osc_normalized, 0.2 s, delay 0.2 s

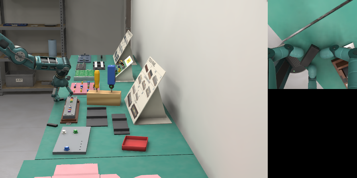R 460 325 -1, 0 0 -100, 59 -81 0, 38, tips 0 -29 137, 22 13 136, -23 13 136. Base. Camera 899 -1749 638, 0 97 -26, 100 1 1

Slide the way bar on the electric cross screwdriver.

[0.000, 0.000, 0.062, 0.000, 0.000, 0.000, 0.47, 0.000, 0.000, 0.000, 0.000, 0.000, 0.000, 0.000, 0.000, 0.000, 0.000, 0.000, 0.000]
